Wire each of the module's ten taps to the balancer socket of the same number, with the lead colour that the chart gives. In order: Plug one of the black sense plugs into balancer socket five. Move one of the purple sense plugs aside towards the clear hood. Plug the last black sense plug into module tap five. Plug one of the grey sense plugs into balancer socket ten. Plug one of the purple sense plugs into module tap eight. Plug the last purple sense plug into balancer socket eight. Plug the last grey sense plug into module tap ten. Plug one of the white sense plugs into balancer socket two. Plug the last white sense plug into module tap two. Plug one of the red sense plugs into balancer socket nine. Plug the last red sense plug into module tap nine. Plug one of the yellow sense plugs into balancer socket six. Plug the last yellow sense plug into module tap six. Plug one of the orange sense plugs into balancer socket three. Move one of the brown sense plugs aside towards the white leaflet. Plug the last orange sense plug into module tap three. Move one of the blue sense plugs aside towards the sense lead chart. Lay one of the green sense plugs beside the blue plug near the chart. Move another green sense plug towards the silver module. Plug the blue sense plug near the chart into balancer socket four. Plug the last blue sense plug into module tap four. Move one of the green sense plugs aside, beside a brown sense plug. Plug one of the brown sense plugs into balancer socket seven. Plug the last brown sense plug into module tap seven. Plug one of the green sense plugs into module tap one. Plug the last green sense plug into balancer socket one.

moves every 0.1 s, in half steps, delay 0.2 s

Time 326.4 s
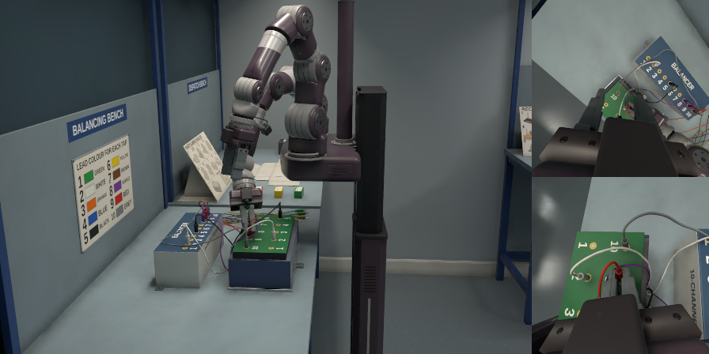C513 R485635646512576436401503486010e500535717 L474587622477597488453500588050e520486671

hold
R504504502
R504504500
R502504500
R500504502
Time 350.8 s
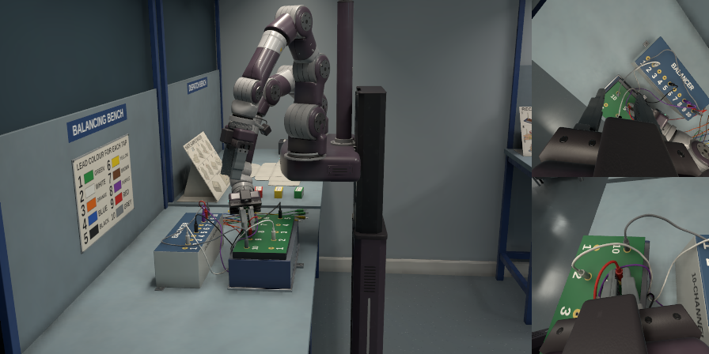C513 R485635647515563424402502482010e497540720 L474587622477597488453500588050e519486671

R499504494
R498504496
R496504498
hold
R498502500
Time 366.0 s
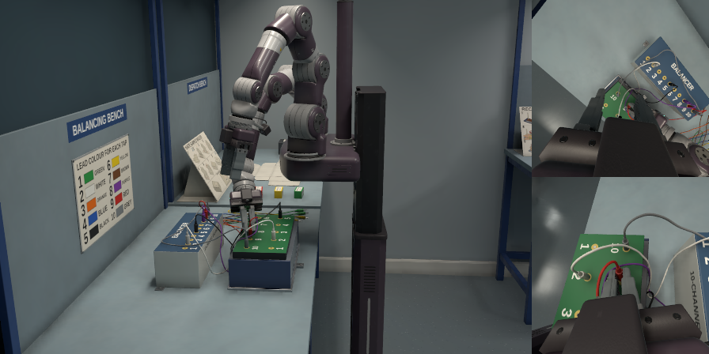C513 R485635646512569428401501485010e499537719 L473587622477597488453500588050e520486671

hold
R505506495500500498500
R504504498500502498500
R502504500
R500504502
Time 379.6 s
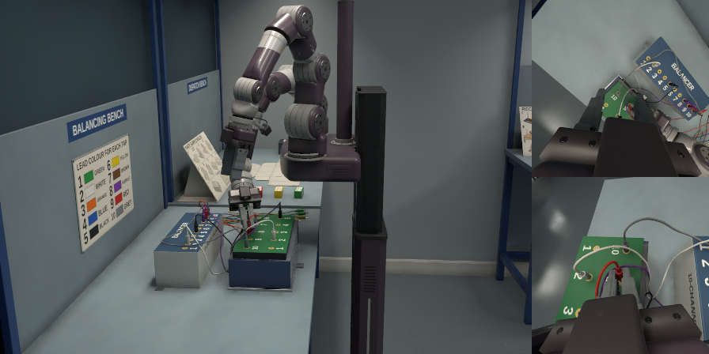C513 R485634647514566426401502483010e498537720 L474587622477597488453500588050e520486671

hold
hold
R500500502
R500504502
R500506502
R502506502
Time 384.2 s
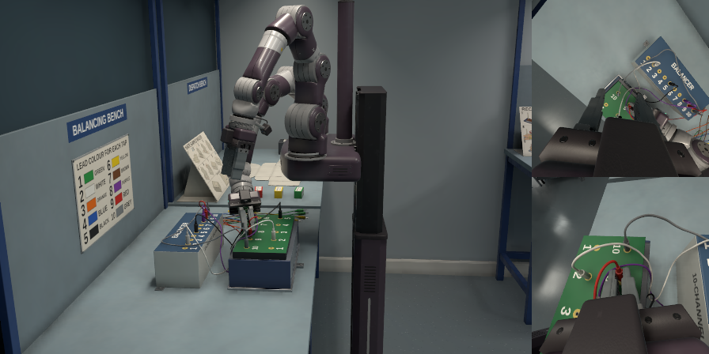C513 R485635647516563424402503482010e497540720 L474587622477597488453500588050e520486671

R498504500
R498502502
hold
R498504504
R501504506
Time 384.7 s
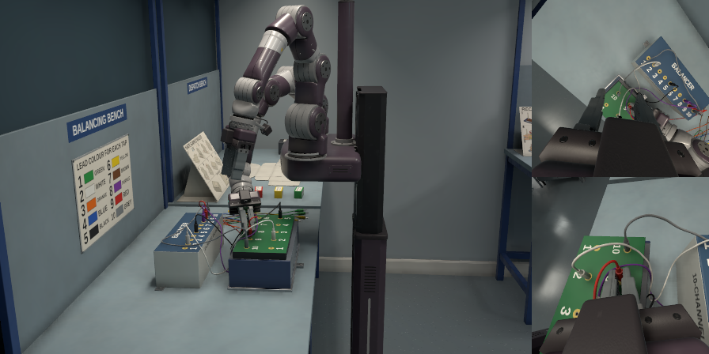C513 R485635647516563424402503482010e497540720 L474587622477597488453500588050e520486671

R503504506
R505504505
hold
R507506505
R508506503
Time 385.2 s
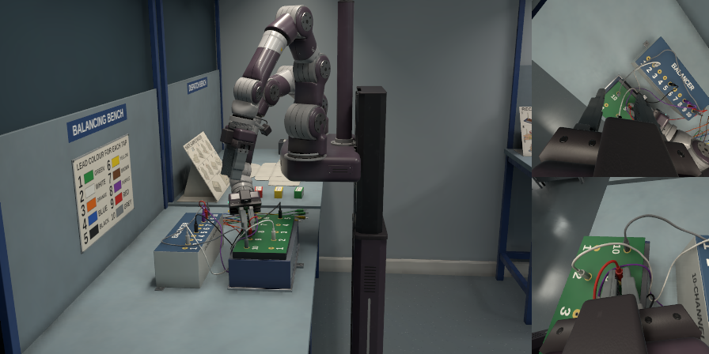C513 R485635647515562423402502482010e497540720 L474587622477597488453500588050e520486671

R510506503
R510504503
R512506501
R512506499
R512506497
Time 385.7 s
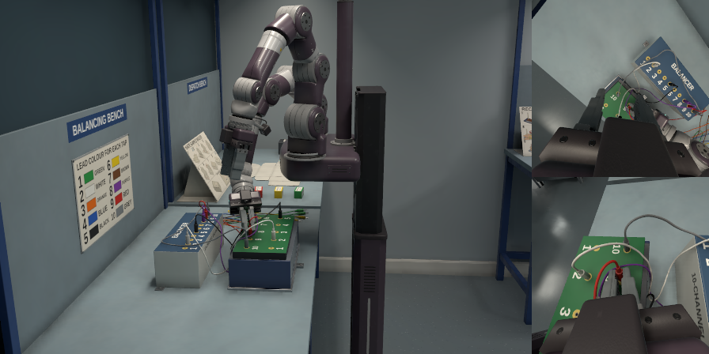C513 R485635647514562423401502483010e497540720 L473587622477597488453500588050e520486671

R511506495
R513506492
R511504495
R507504495500500498500
R504504500500502498500
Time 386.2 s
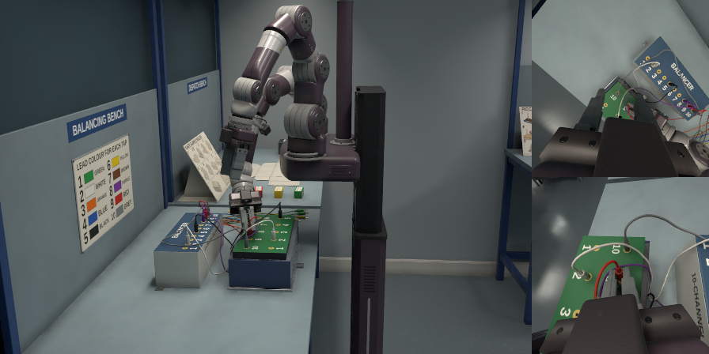C513 R485635647514563424401502483010e498540719 L473587623477597488453500588050e519486671

R502504502500504498500
R500504504
R498504504500502500500
hold
R497504506502502500500
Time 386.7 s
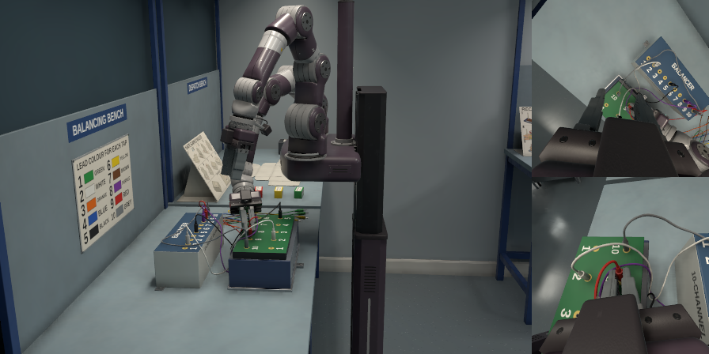C513 R485635647513563423401503485010e498539720 L474587622477597488453500588050e520486671

hold
R498506504
R498506504502500502500
R495504505
hold
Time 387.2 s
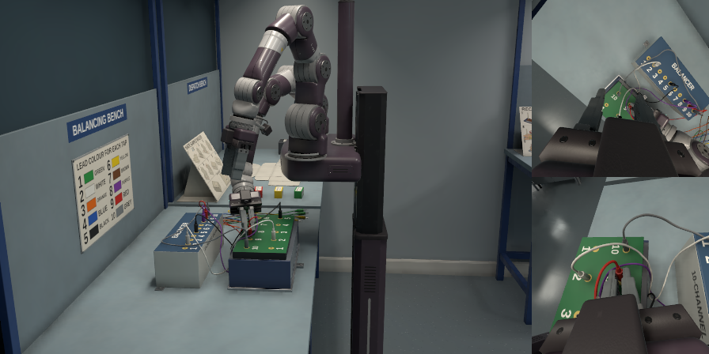C513 R485635647513562423401503486010e497540720 L474587622477597488453500588050e520486671

R493506505
R491506507
R489504507
hold
R496500502500500500500
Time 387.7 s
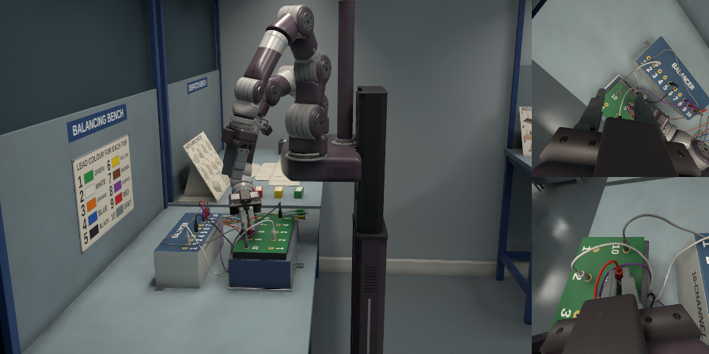C513 R485635647514562423401504485010e497540720 L474587622477597488453500588050e520486671

hold
hold
hold
hold
R496498502
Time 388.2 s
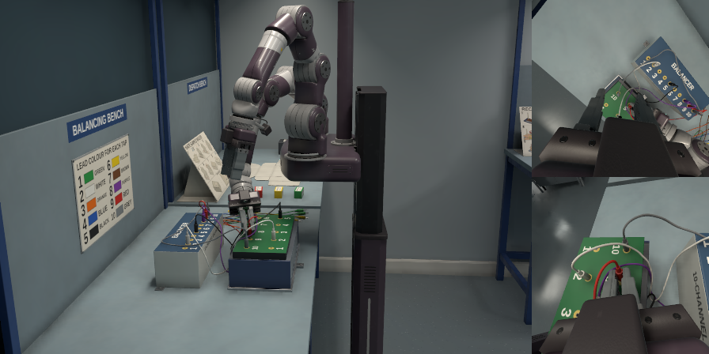C513 R485635647516561423401505484010e496540720 L474587622477597488453500588050e520486671

R496494502
R496488502
R496484502
R500484502
R502490502
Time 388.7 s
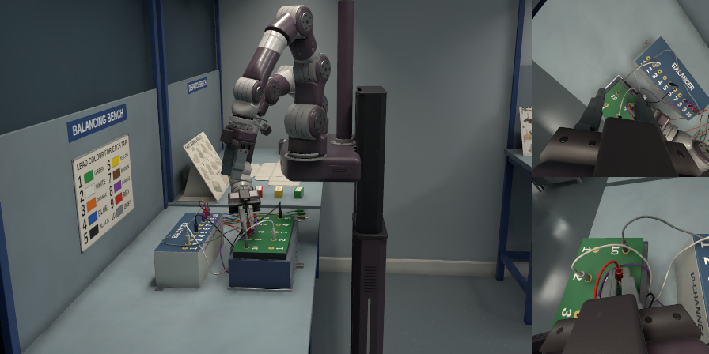C513 R484634647514562423401504485010e497539720 L474587622477597488453500588050e520486671

hold
hold
hold
R502502500502500502500
R504506498504500503500
R504508498506500503500
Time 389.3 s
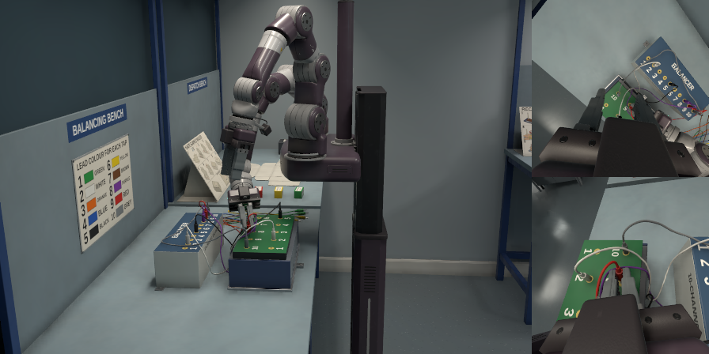C513 R484633647514562423401504485010e497537721 L474587622477597488453500588050e520486671

R502508498506500503500
R502504500504500503500
hold
hold
hold
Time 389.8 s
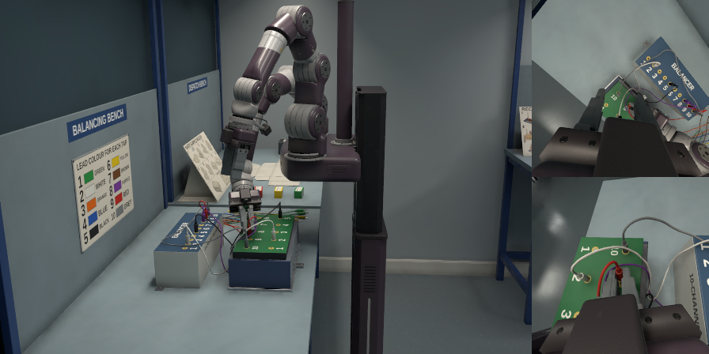C513 R485634646513566426401502485010e498538719 L474587622477597488453500588050e520486671

R500500502
R500502502
R502504502
R502506502
hold
hold
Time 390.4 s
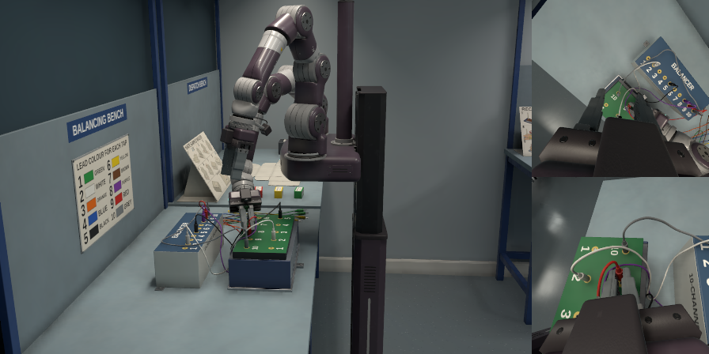C513 R485635646513566426401501485010e498538719 L474587622477597488453500588050e520486671

hold
hold
R500506500
R500506502
R502504504
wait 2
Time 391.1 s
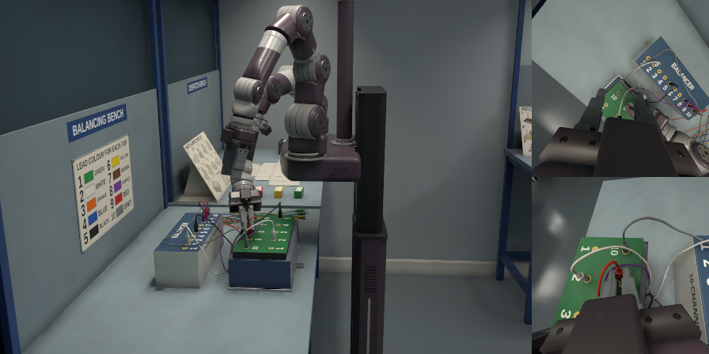C513 R485635646513566426401502484010e498538719 L474587622477597488453500588050e520486671

R504506502
hold
hold
hold
R504506500
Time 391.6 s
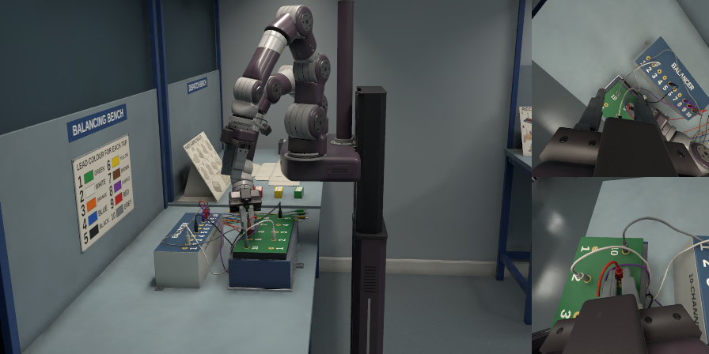C513 R485635646512566425401501485010e498538719 L474587622477597488453500588050e520486671

R504506498
R502504498
R500504500
R500506498
hold
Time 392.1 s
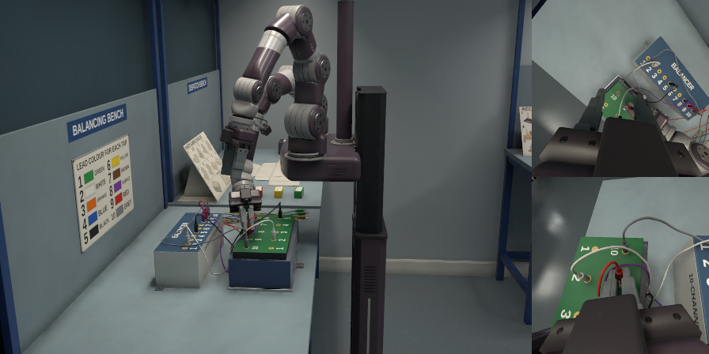C513 R485635646513566426401502485010e498538719 L474587622477597488453500588050e519486671

R498504502
hold
R497504504
R499504506
hold
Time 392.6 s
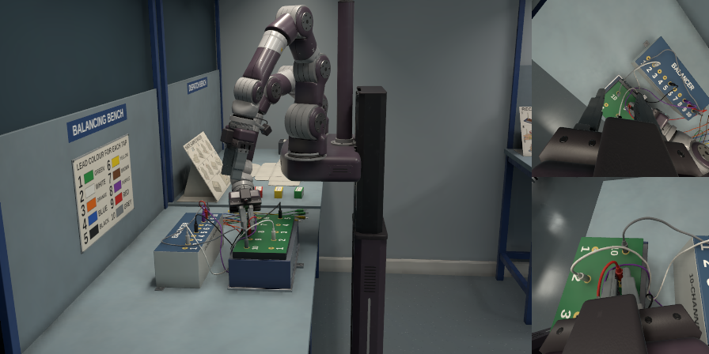C513 R485635646513566426401502484010e498538719 L474587622477597488453500588050e520486671

R501504508
R503504510
hold
R507506505
hold
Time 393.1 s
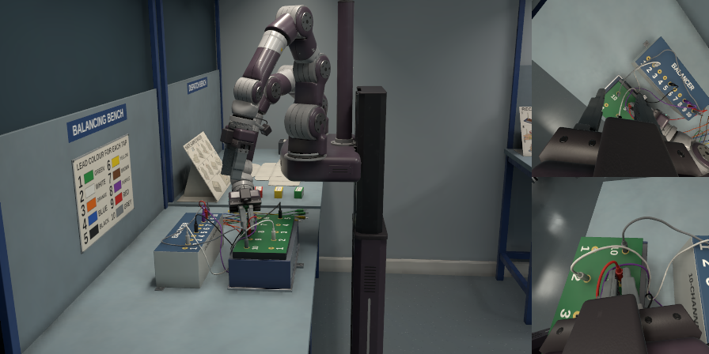C513 R484635646513565425401501485010e498538719 L474587622477597488453500588050e520486671

R508506503
hold
R502504502
hold
R502506502
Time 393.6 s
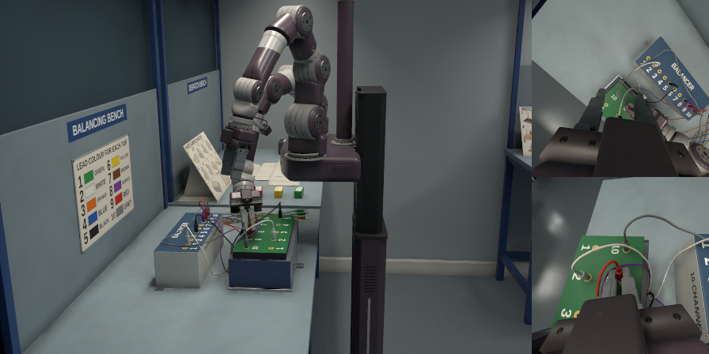C513 R485635647512566426401501485010e498538719 L474587622477597488453500588050e520486671

hold
R502508502
hold
R502508502500500500500
hold
R502506502
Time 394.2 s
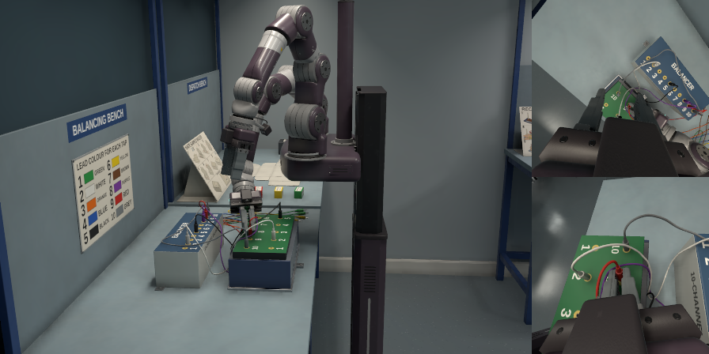C513 R485635647513565425401501485010e498538719 L474587622477597488453500588050e520486671

hold
R504506502
R502504500
hold
R500504500
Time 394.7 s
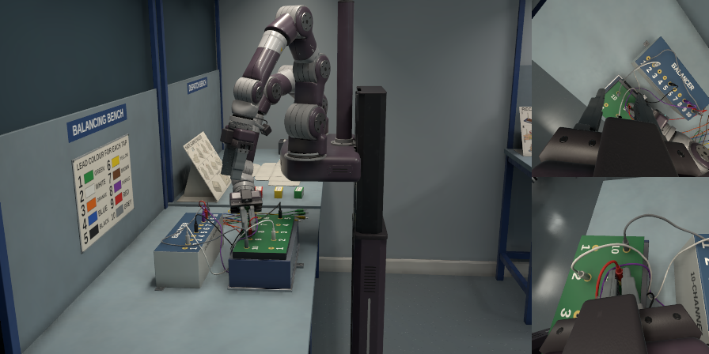C513 R485635647512565425401501485010e498538719 L474587622477597488453500588050e520486671

R500504502
hold
R502504504500502500500
hold
hold
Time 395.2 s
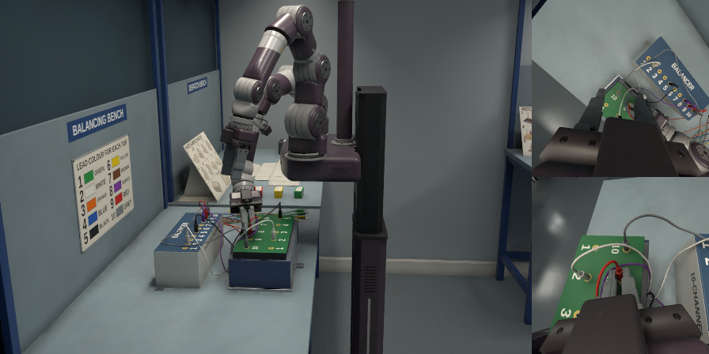C513 R485635647513565425401502485010e498538719 L474587622477597488453500588050e520486671

R504506502
R506506501
hold
R506504499
R506504497
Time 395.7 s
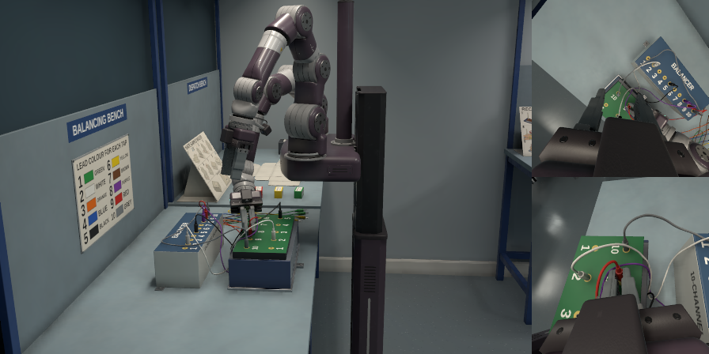C513 R485635647512565425401501486010e498538719 L474587622477597488453500588050e520486671

hold
R503506496
R503504496
R501504494
hold
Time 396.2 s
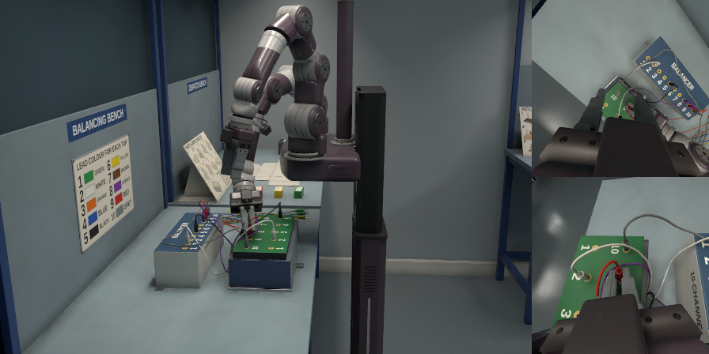C513 R485635647512565425401502485010e499538719 L474587622477597488453500588050e519486671

R500504496
R498504496
hold
hold
R496502498
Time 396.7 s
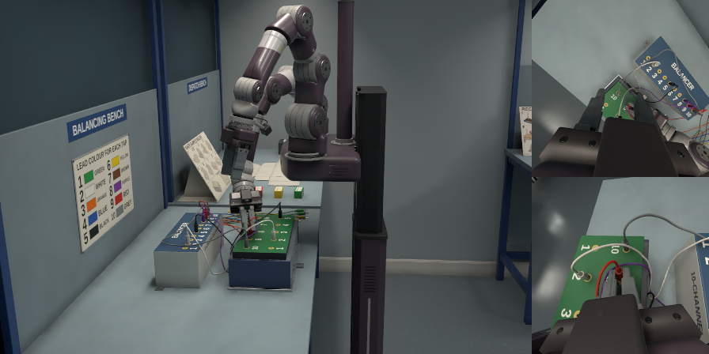C513 R485635647513566426401502485010e498538719 L474587622477597488453500588050e520486671

R496502500
hold
R498502502
R498504504
hold
R501504506
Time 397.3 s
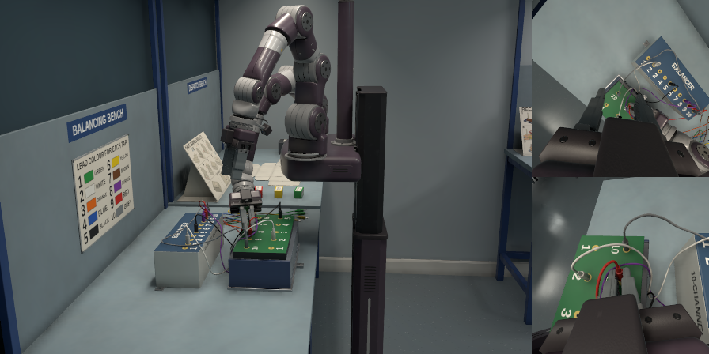C513 R485635647513565425401502485010e498538719 L474587622477597488453500588050e520486671

R503504506
hold
R505504505
R507506505
R509506505
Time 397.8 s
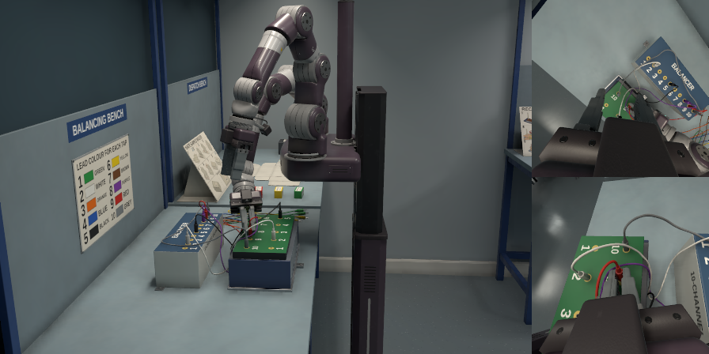C513 R485635647512565425401501485010e498538719 L474587622477597488453500588050e520486671

R508506503
R510506501
hold
R512506499
R512506497
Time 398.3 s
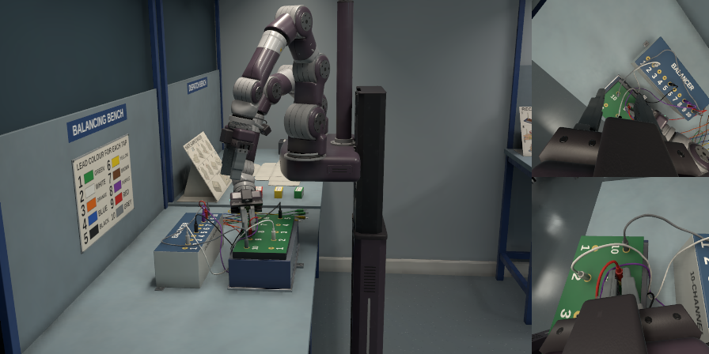C513 R485635647511565425401501486010e499538719 L473587622477597488453500588050e520486671

R511506495
R509504493
R507504495
R504504498500500498500
R502504500498502498500
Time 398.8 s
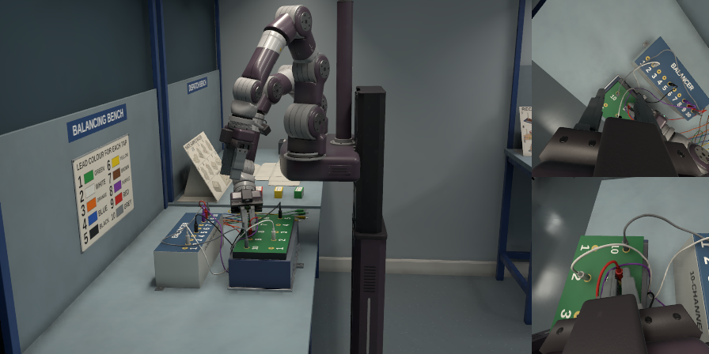C513 R485635647511566425401501486010e499538719 L473587622477597488453500588050e519486671

R500504502
R500504504
R498504504
R499504506502502500500
hold
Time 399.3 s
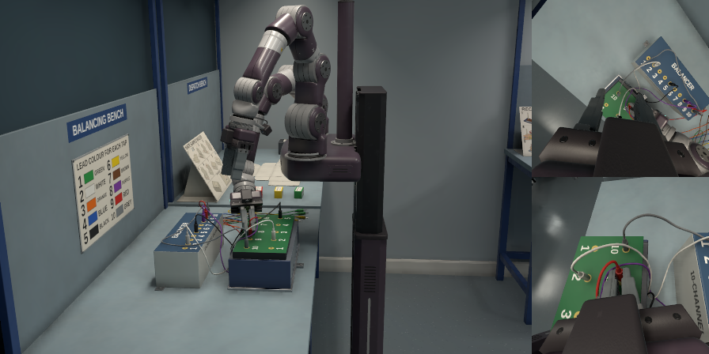C513 R485635647511565425401502486010e498538719 L474587622477597488453500588050e520486671

hold
R498506504
R496506504
R495506507
R493506507
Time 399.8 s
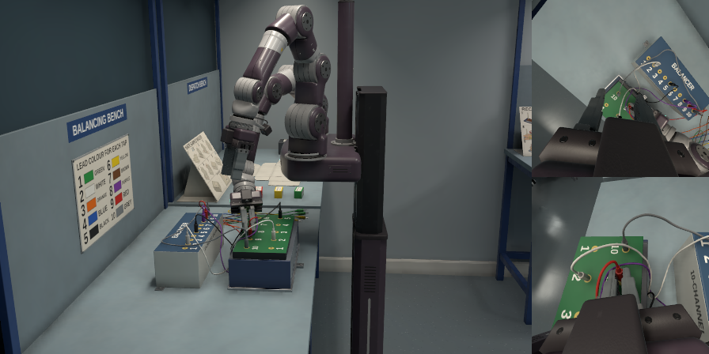C513 R485635647511565425401502487010e498538719 L474587622477597488453500588050e520486671

R491506505502500502500
R491504507
R487504510
hold
R498500502500500500500
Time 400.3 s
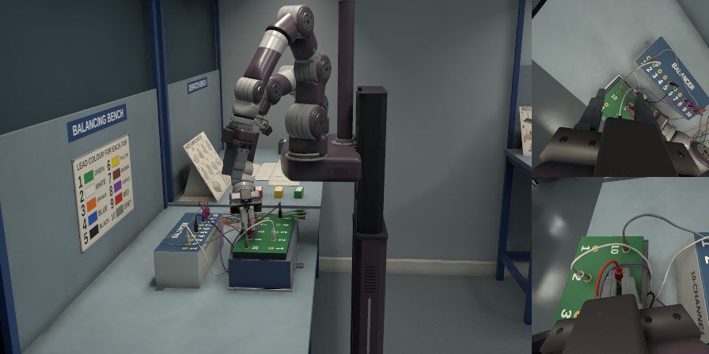C513 R485635647513564425401503486010e498539719 L474587622477597488453500588050e520486671

hold
hold
hold
hold
R496494502
